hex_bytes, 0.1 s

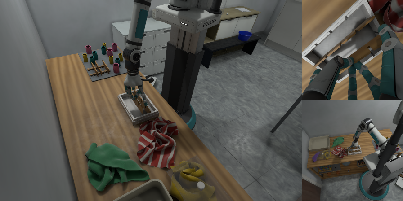R -63 677 752, 4 99 -13, -90 -2 -44, 1, tips 0 -7 146, 89 -29 145, 5 7 146, -6 8 146, -89 -29 145. Base. Camera 769, 3 68 73, 100 -5 0

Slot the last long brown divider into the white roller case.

8008048197FE7DE7FFF20800800800800800800800800800800800800800800800800800800
